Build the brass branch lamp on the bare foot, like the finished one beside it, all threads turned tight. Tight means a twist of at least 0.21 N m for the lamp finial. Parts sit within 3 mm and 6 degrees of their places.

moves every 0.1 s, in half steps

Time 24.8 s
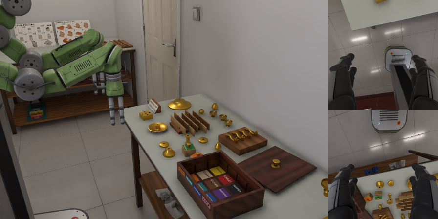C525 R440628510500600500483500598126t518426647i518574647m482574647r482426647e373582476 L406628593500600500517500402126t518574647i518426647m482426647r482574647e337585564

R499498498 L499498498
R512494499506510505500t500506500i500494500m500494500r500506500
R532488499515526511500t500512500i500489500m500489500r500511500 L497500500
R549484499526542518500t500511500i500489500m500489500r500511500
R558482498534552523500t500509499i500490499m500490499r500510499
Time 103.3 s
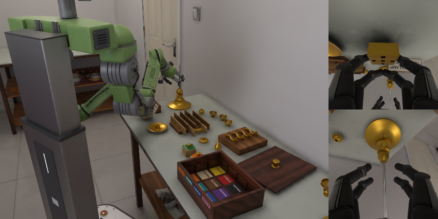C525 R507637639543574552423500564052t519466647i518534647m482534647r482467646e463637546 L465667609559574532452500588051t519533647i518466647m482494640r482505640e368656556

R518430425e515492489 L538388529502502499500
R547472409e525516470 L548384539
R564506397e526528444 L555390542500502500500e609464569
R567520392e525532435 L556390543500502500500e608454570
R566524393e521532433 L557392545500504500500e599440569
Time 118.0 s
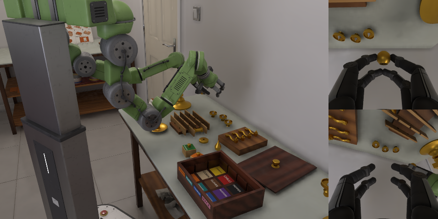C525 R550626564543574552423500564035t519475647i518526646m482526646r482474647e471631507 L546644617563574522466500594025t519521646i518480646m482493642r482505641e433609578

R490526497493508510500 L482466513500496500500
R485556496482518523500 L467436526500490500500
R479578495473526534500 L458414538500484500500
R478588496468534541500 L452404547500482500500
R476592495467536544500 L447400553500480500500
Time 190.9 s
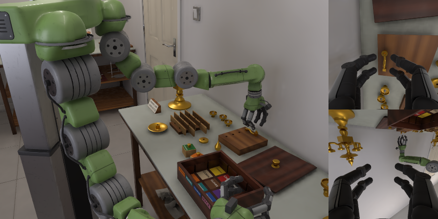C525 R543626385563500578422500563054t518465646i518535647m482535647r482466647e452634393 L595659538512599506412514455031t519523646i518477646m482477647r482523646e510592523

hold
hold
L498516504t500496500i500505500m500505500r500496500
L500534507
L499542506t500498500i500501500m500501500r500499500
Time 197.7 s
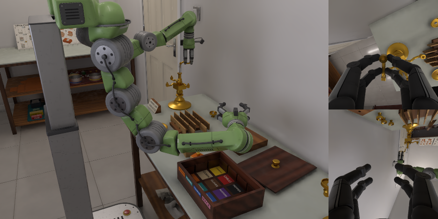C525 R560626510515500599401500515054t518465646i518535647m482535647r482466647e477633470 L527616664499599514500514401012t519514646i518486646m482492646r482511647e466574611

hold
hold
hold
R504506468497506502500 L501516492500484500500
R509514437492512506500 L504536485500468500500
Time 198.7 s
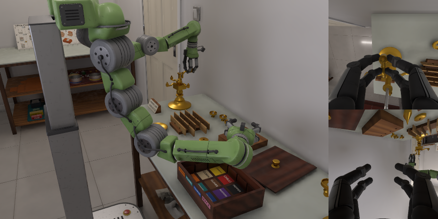C525 R565634479536517592408492537054t518465646i518535647m482535647r482466647e477632461 L529629658493599512542514410012t518514645i518486646m482491646r482510647e469578609

R516524389477530516500 L500522490502480499500
R516524389479530518500 L498512494500490500500
R518524388477532516500 L498504497499496498500
R519526390477534516500 L499500498
R518526393477534516500
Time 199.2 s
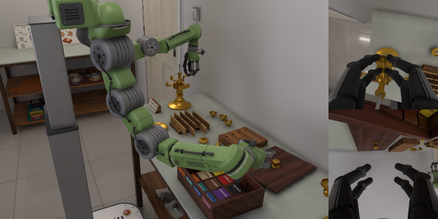C525 R570642449555541573424488564054t518465646i518535647m482535647r482465647e478628452 L530633656493599512551514415012t518514645i518486646m482491646r482510647e469579608

R519524390477532516500 L497496500500500500500
R519526390477532516500
R520528391477532516500
R520532394477532516500
R518534395479530515500
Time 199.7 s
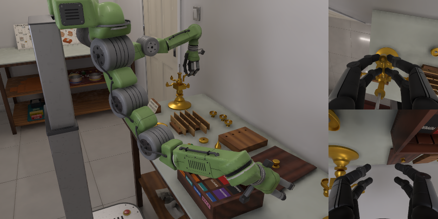C525 R576651418564562546447492584054t518465646i518535647m482535647r482465647e482623443 L530633656493599512551514415012t518514645i518486646m482491646r482510647e469579608

R518538403481526514500
R516540417484522512500
R512538432487520509500
R509534451489514505500
R505526469492510503500
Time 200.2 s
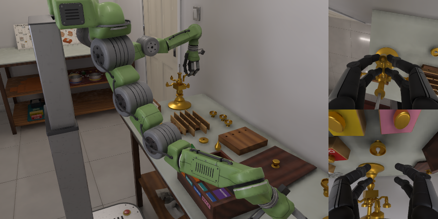C525 R579661396563573526463498593054t518465646i518535647m482535647r482465647e487617436 L530633656493599512551514415012t518514645i518486646m482491646r482510647e469579608

R502518486494506502500
R501508494
hold
hold
hold
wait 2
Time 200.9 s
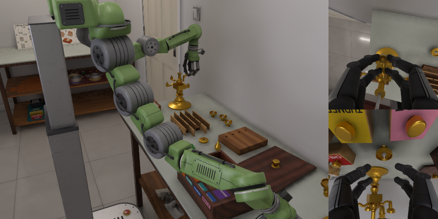C525 R580664394563574523466500594054t518465646i518535647m482535647r482465647e487616436 L530633656493599512551514415012t518514645i518486646m482491646r482510647e469579608

hold
hold
R498496504 L497500502
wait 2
L496498501
Lt501482491i500525487
hold
L493500500499500498500
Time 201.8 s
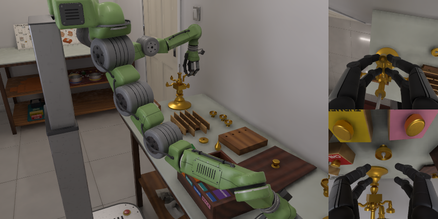C525 R580664394563574523466500594054t518465646i518535647m482535647r482465647e487617436 L529633656493599511551514415012t519514645i518486646m482492646r482511647e469579608

L490500500499502496500
L488502501499504496500
L488502501498504497500
L491504501
L496504501
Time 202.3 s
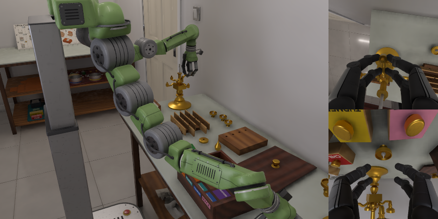C525 R580664394563574523466500594054t518465646i518535647m482535647r482465647e487617436 L528634657496599510549511414012t519514645i518486646m482492646r482511647e466582608

L496508501
L497508500
L496508501
L496508501
hold
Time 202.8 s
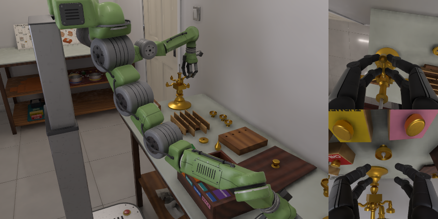C525 R580664394563574523466500594054t518465646i518535647m482535647r482465647e487617436 L528636657496599510549511414012t519514645i518486646m482492646r482511647e466583608

hold
hold
hold
R494518502 L498506501
R492538503 L498514501
R494536505 L498518501
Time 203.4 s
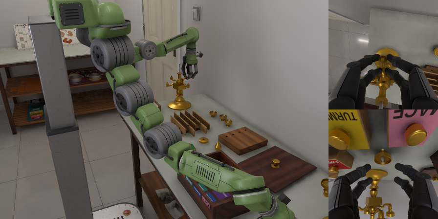C525 R579669395563574523466500594054t518465646i518535647m482535647r482465647e487617436 L528638657496599510550511414012t519514645i518486646m482492646r482511647e466584608

R497522502 L497518500
R498510501 L497516500
L497514500500500497500
hold
hold
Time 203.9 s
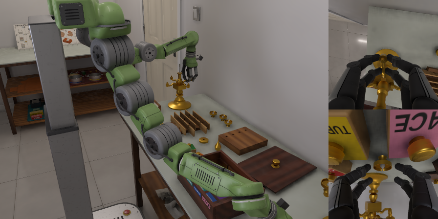C525 R579672395563574523466500594054t518465646i518535647m482535647r482465647e487617436 L528642657496599511550511414012t519514645i518486646m482492646r482511647e465586608

hold
hold
Rt500505500i500494500m500494500r500506500 Lt500491497i500514495m500512495r500487495
Rt500511500i500489500m500489500r500511500 Lt500499500i500501500m500501500r500499500
Rt500511500i500488500m500488500r500512500 Lt500501500i500499500m500499500r500501500
Rt500511500i500489500m500489500r500511500 Lt500501499i500499499m500499499r500501499
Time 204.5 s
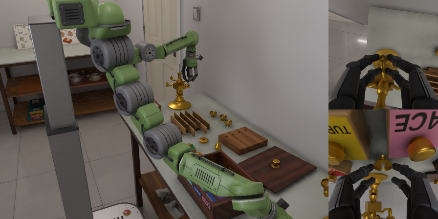C525 R579672395563574523466500594038t518473647i518527647m482526647r482474647e487617436 L528642657496599511550511414015t519515646i518484647m482490647r482512647e466586608

Rt500501499i500495498m500497498r500503498 Lt500502499i500499499m500499499r500502499
Rt500507497i500487495m500491496r500508496 Lt500502500i500498500m500498500r500502500
Rt500513495i500479492m500485494r500515494 Lt500509501i500492500m500487500r500512500
Ri500481493m500487495r500513495 Lt500515501i500487500m500481500r500516500
Rt500518495i500478493m500489496r500512496 Lt499518501i500484500m500479500r500519500
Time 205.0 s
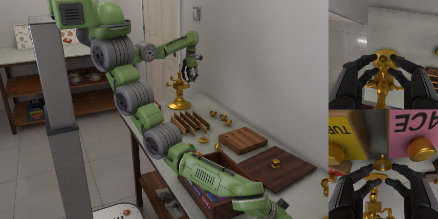C525 R579672395563574523466500594035t518473646i518525646m482509641r482491641e487617436 L528642656496599511550511414032t519525646i518477646m482479646r482522647e465586608

Rr500506498 Lt499511500
Rm500497500r500503500 Lt500503500
hold
R496488501 L497482502t500499500
R496470501 L497450502
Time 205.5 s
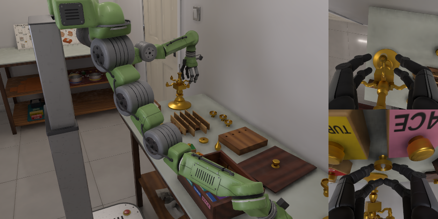C525 R579671395563574523466500594035t518475646i518526646m482507641r482493641e487618437 L528641657496599511550511414053t519535647i518466646m482465646r482535647e466586608

R496440505500500500500e502498499 L497416500e508456504
R494410512500498500500e499498506 L497392500e511440505
R485398531500494500500e500500503 L494384502497510500500e510436510
R473408562500488500500 L489392505494528499500
R464424586500484500500e491514519 L481414514492546499500e497456520
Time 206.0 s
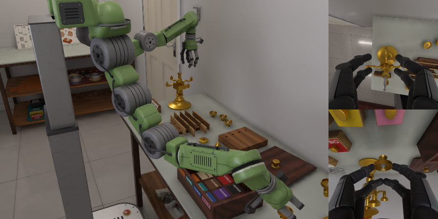C525 R577650401562574525462501593035t518475646i518526646m482507641r482493641e485619440 L527614657498600510541510409053t518535647i518466646m482465646r482535647e466571609

R457440601500482500500 L468440524489562498500
R454452607502482499500 L455474530488570497500
R452460611503480500500 L449506532488572494500
R454464610503478500500 L450528529491570491500
R455468612503478500500 L452536525493572490500
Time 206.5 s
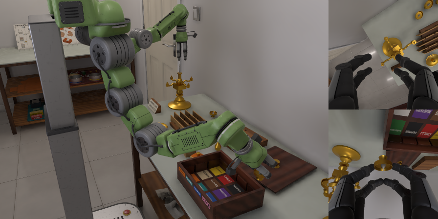C525 R565638430558574534448501585035t518475646i518526646m482507641r482493641e477626453 L517609664506600499480500402053t518535647i518466646m482465646r482535647e459572616

R455470612501478502500e488508524 L452536522495572489500e465532516
R454470610501476502500e496508518 L453536520497570485500e461526511
R452470611502476499500 L453536514500570483500e460528507
R454470613502476499500e483502525 L454534511501570482500e462530505
R454470613503476500500e496502518 L453532510503570480500e462530503
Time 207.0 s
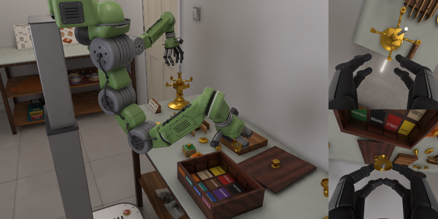C525 R554629460550574545432501573035t518475646i518526646m482507641r482493641e471630464 L505619669516598490424506435053t518535647i518466646m482465646r482535647e448581618

R454476610501476502500 L453536507506570481500
R455476612500476500500 L454532504509570479500
R454476613503474500500 L454532501511568477500
R452478614503474500500 L454534499512566476500
R452480611501474502500 L453534497516566474500
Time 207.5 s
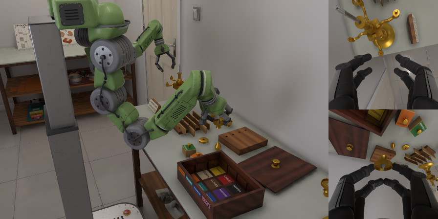C525 R542623490539575554418501557035t518475646i518526646m482507641r482493641e465631473 L494629670528595484404527494053t518535647i518466646m482465646r482535647e437593618

R452482611501474502500 L454534494517566473500
R454484613503476500500 L456534490520564473500
R454486613503476500500 L457534489523562474500
R454486613503474500500 L455536486526562474500
R454488613503474500500 L455536483529562472500
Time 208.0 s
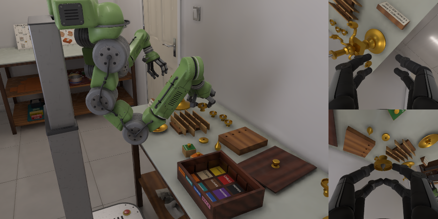C525 R530619521526575561407501538035t518475646i518526646m482507641r482493641e462630480 L482638668542589482428545554053t518535647i518466646m482465646r482535647e427608613

R454490613501474502500 L456536480532560472500
R452492611501476502500 L455536479534558473500
R452494611503476500500 L455538476534556473500
R452496614502476499500 L456540473537554473500
R452496614500476500500 L456540470540552473500
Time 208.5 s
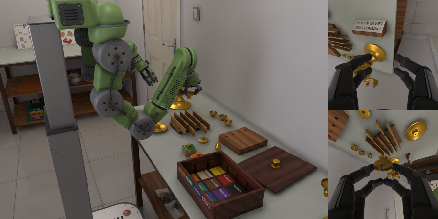C525 R518618552512575565401501517035t518475646i518526646m482507641r482493641e466630489 L470648662555582483480533592053t518535647i518466646m482465646r482535647e417623603

R454498613501476502500 L458538469540548476500
R454500613503476500500 L462536471536542479500
R452502611503478500500 L468530476530532483500
R451502612503478500500e499470546 L474522482521524488500e491514481
R452502614502478499500 L482514486514516492500e494508485
